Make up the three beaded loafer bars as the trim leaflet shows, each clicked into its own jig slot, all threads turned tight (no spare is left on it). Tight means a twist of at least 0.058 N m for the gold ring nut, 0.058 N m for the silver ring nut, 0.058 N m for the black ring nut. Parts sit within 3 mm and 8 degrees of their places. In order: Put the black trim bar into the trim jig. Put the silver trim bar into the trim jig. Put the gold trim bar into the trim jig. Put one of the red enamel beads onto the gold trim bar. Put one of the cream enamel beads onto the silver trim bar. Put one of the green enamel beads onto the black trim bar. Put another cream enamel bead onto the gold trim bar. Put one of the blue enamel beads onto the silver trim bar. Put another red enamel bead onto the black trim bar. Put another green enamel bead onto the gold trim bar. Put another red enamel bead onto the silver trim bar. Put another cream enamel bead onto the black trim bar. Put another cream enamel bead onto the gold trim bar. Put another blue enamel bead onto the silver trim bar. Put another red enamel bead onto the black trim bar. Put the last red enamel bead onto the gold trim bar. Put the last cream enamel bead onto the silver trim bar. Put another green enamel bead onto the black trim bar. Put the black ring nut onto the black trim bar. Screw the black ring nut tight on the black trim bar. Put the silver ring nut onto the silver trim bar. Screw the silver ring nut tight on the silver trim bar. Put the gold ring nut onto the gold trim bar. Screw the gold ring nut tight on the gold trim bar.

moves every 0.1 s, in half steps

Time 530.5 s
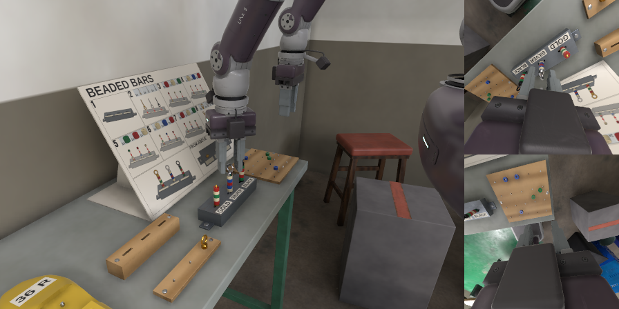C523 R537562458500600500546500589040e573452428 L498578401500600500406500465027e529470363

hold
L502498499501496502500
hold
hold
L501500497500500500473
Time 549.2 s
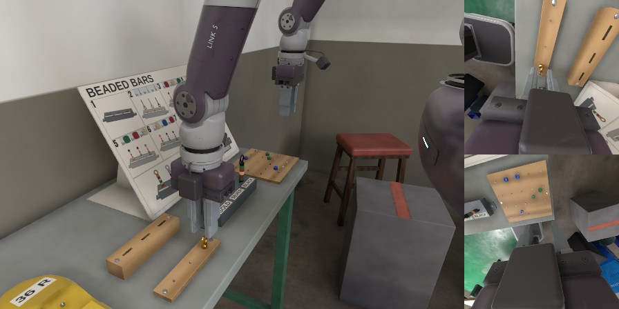C523 R537562458500600500546500589040e573452428 L487588360500600500411500546020e516469343

L502508499502502499500
L502520499
L501524497500502500500
L500522500
L500516500
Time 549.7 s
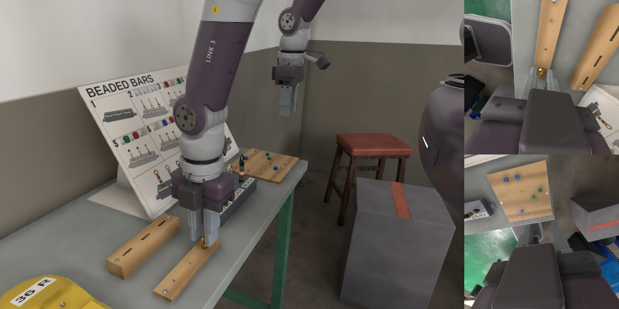C523 R537562458500600500546500589040e573452428 L487593360500600500412500547020e514473344

L502506499
hold
hold
hold
L501500497500500500480
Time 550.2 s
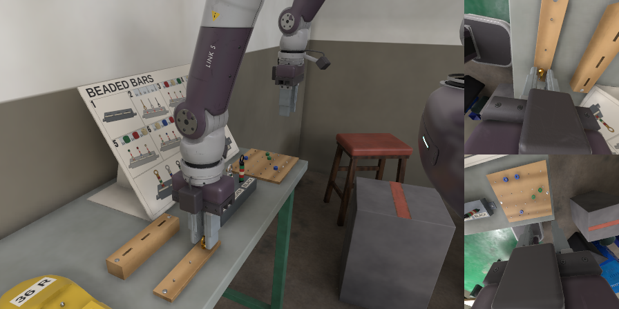C523 R537562458500600500546500589040e573452428 L487594360500600500412500547016e514474345

hold
hold
hold
L500492500
L502482499
L501472497
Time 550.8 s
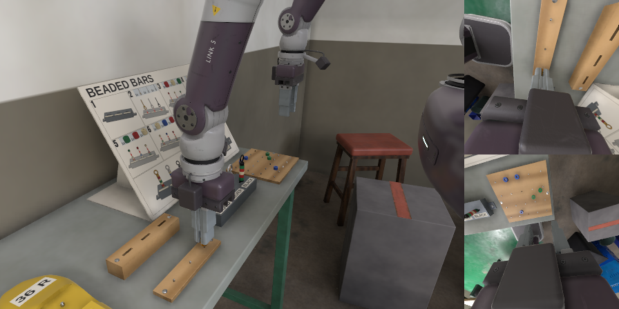C523 R537562458500600500546500589040e573452428 L487592360500600500412500547003e515472344

L501464497
L502458499500494500500
L503454503500484500500
L503450516500472500500
L506446534500464500500
